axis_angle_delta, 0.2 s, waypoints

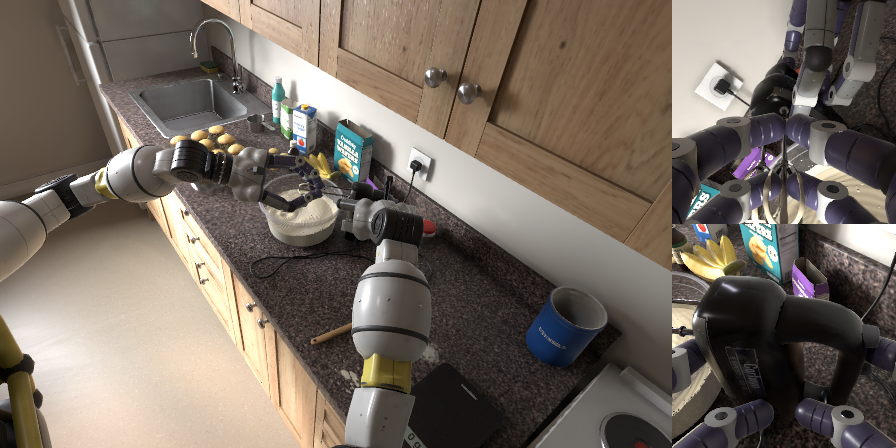R 1006 177 118, 44 69 -57, 81 -58 -8, 133, tips 29 -78 234, 29 81 234, -29 23 227, -29 -22 227. L 883 300 183, 85 -42 -32, -51 -49 -71, 0, tips 29 13 233, 29 -11 233, -29 -14 234, -29 14 234. Camera 348 -463 874, 48 58 -66, 80 -59 6

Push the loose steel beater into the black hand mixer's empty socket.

right position: -0.1 0.1 0.1; rotation: 0.33 -0.13 0.93 0.4; gripper: 11.8; thumb: 0.0 3.0 -0.2; index: -0.1 -4.6 -0.5; middle: 0.0 0.0 0.0; ring: 0.0 0.0 0.0
left position: 0.1 -0.1 0.0; rotation: -0.53 -0.54 -0.65 0.3; gripper: 0.0; thumb: 0.0 -0.5 -0.2; index: 0.0 0.7 -0.3; middle: 0.0 1.0 -0.4; ring: 0.0 -1.0 -0.4
